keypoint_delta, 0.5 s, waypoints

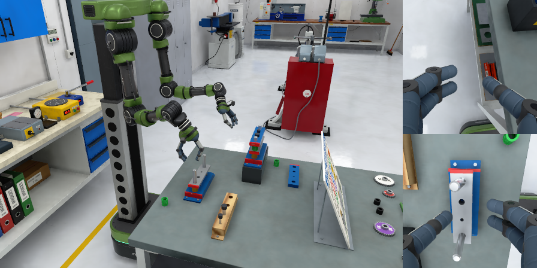R -57 712 1236, 5 99 -9, -98 7 21, 43, tips 0 -31 145, 12 29 146, -12 30 146. L 184 770 1738, 50 82 -27, -48 0 -88, 32, tips 0 25 145, 12 -24 147, -12 -23 146. Base. Camera 1760, -1 43 90, 100 1 0

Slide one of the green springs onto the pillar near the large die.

R392598462512471425500467386t500500501i500500500m500500500 L500500500502500504497500496t500500500i500500500m500500500 B500500500
